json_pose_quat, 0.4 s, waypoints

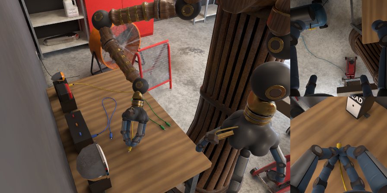R 561 -59 56, 54 47 -70, 9 -85 -51, 6, tips 0 -12 178, 11 0 177, 2 14 178, -13 -1 178. L 468 385 355, -1 0 -100, 46 -89 0, 195, tips 0 110 179, 110 0 179, 0 -110 179, -110 0 179. Camera 889 531 898, -44 -63 -63, -81 58 -1
{"right": {"position": [0.561, -0.059, 0.056], "rotation": [0.268, -0.920, 0.035, -0.284], "gripper": 0.006, "thumb": [0.000, -0.012, 0.178], "index": [0.011, 0.000, 0.177], "middle": [0.002, 0.014, 0.178], "ring": [-0.013, -0.001, 0.178]}, "left": {"position": [0.468, 0.385, 0.355], "rotation": [0.001, -0.971, -0.237, 0.003], "gripper": 0.195, "thumb": [0.000, 0.110, 0.179], "index": [0.110, 0.000, 0.179], "middle": [0.000, -0.110, 0.179], "ring": [-0.110, 0.000, 0.179]}}

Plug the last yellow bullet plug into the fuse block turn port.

{"right": {"position": [0.543, -0.128, 0.059], "rotation": [0.225, -0.906, 0.165, -0.318], "gripper": 0.000, "thumb": [0.000, -0.008, 0.175], "index": [0.005, 0.000, 0.174], "middle": [0.000, 0.008, 0.175], "ring": [-0.007, 0.000, 0.175]}}
